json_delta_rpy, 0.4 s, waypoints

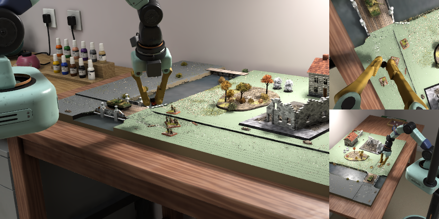R 401 114 66, 7 29 -95, 97 -23 1, 12. Camera -41 -1058 433, 36 88 -30, 92 -39 -6

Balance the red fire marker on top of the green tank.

{"arm": {"position": {"x": -29.6, "y": 131.7, "z": -3.2}, "rotation": {"roll": 0.6, "pitch": 0.0, "yaw": 19.9}, "grip": 0.08}}
